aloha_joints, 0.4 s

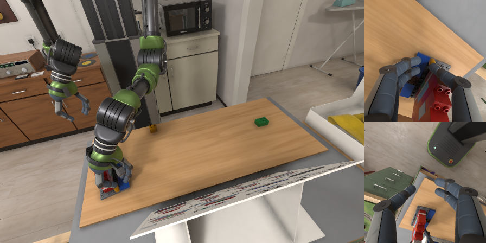R joints -33 -21 136 -41 -103 -112, 317 -154 139, 0 0 -100, -65 76 0, 37, tips 0 -28 146, 12 27 146, -12 27 146. L joints -16 18 79 26 -65 138, 600 26 55, 0 -1 -100, 59 -80 1, 16, tips 0 16 145, 12 -17 146, -12 -17 147. Torso joints 728. Camera 941 231 547, -76 4 -64, 13 99 -9
[-0.279, 0.313, 1.374, 0.452, -1.134, 2.410, 0.13, 0.000, 0.016, 0.145, 0.012, -0.017, 0.146, -0.012, -0.017, 0.147, -0.567, -0.373, 2.366, -0.714, -1.806, -1.950, 0.30, 0.000, -0.028, 0.146, 0.012, 0.027, 0.146, -0.012, 0.027, 0.146, 0.728]

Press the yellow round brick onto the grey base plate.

[-0.279, 0.315, 1.452, 0.432, -1.213, 2.451, 0.20, 0.000, 0.022, 0.146, 0.012, -0.020, 0.146, -0.012, -0.020, 0.147, -0.569, -0.374, 2.369, -0.715, -1.808, -1.950, 0.30, 0.000, -0.027, 0.145, 0.012, 0.027, 0.146, -0.012, 0.026, 0.146, 0.728]
